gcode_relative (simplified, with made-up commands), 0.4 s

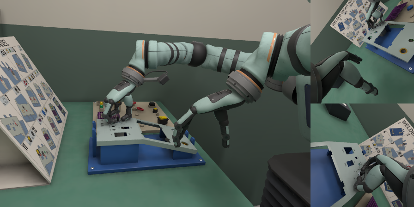R 670 -127 59, 0 -1 -100, 85 53 -1, 10, tips 15 23 90, 16 53 91, 5 38 54. L 503 57 97, 4 0 -100, -100 7 -4, 81, tips 13 10 103, 17 -88 105, 3 -88 105. Base. Camera 661 447 294, -15 -94 -29, -99 13 7

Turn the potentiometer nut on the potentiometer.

T1 G91 G1 X0.5 Y0.9 Z0.3 A-0.1 B-0.2 C40.9 S10.1
T1 M100 (thumb) 0.0 1.1 0.5
T1 M100 (index) 0.0 1.3 0.5
T1 M100 (middle) 0.0 0.0 1.0
